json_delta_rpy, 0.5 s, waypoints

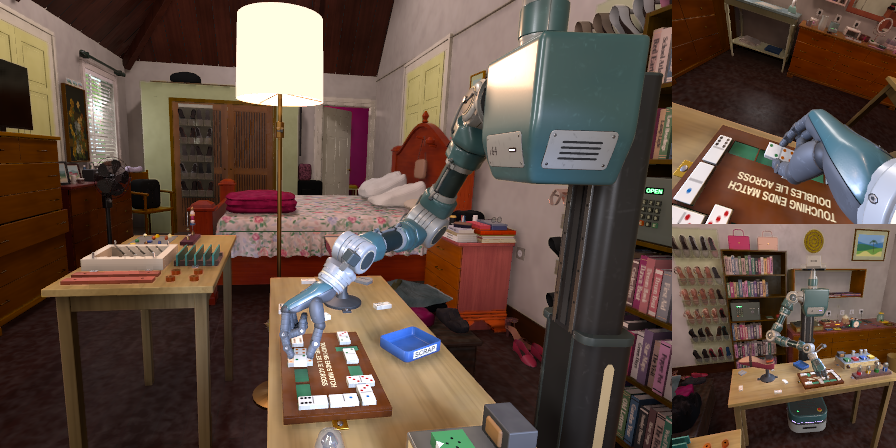R 455 15 855, -1 39 -92, 100 7 2, 10, tips 15 29 124, 15 64 125, 7 45 64, -10 43 57, -22 42 52. Base. Camera 411 699 1217, -2 -99 -17, -100 2 3

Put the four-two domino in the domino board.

{"arm": {"position": {"x": -2.4, "y": 11.1, "z": -10.4}, "rotation": {"roll": 0.6, "pitch": 0.0, "yaw": 3.9}, "grip": 0.00, "thumb": {"thumb_x": 0.5, "thumb_y": 8.5, "thumb_z": -1.9}, "index": {"index_x": 1.1, "index_y": -8.1, "index_z": -2.0}, "middle": {"middle_x": -0.1, "middle_y": -0.5, "middle_z": 0.3}, "ring": {"ring_x": -0.1, "ring_y": 0.2, "ring_z": -0.1}, "little": {"little_x": 0.5, "little_y": -0.4, "little_z": 0.5}}}
